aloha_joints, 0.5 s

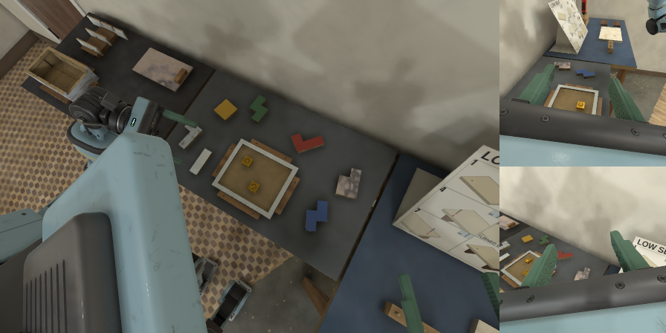R joints 50 63 38 133 -87 71 -6, 435 -354 403, 84 51 -20, 55 -79 27, 75. L joints 64 26 -2 127 -85 80 -33, 451 117 270, 19 -96 -21, -97 -15 -20, 75. Torso joints 326. Base. Camera 370 -159 746, 21 24 -95, 52 -85 -10
[1.110, 0.449, -0.038, 2.211, -1.486, 1.395, -0.571, 0.68, 0.870, 1.104, 0.656, 2.313, -1.518, 1.241, -0.111, 0.68, 0.326, 0.000, 0.000, 0.000]

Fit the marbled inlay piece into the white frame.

[1.006, 0.549, -0.028, 2.334, -1.795, 1.395, -0.333, 0.68, 0.838, 1.144, 0.264, 2.388, -1.920, 1.138, 0.177, 0.68, 0.326, 0.000, 0.000, 0.000]
